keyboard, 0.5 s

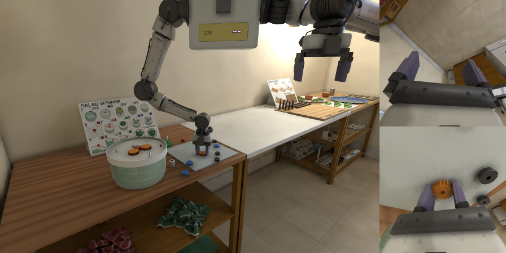R 61 474 973, 0 100 0, 95 0 -31, 39. L 347 53 560, 0 100 0, 98 0 -18, 94. Base. Camera 498, 0 32 95, 100 1 0

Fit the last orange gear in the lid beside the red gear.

R> a43 r77 s22 q9 x10
